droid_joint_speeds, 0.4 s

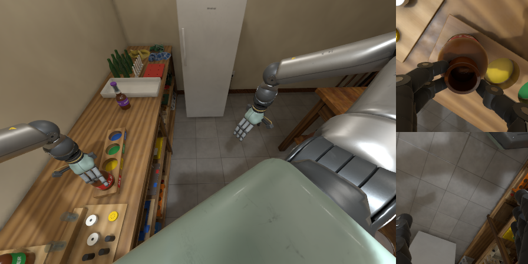R joints -13 111 -14 117 -57 6 29, 360 -503 1097, 0 -1 -100, 0 100 -1, 126, tips 0 -75 145, 23 74 147, 0 74 147, -23 74 147. L joints 96 30 -124 81 -61 9 -32, 582 247 1017, -2 3 -100, 99 10 -2, 32, tips 0 26 144, 23 -25 147, 0 -24 147, -23 -87 141. Torso joints 937. Base. Camera 119 -40 1656, 52 -32 -79, -52 -85 0

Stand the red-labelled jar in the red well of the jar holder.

[0.01, 0.00, 0.00, 0.00, 0.00, 0.00, 0.00, 0.00, 0.000, 0.000, 0.000, 0.000, 0.000, 0.000, 0.000, 0.000, 0.000, 0.000, 0.000, 0.000, 0.00, 0.00, 0.00, 0.00, 0.00, 0.00, 0.00, 0.56, 0.000, 0.028, 0.003, 0.000, -0.033, -0.002, 0.000, -0.037, 0.000, 0.000, -0.030, -0.021, 0.000, 0.000, 0.000, 0.000]
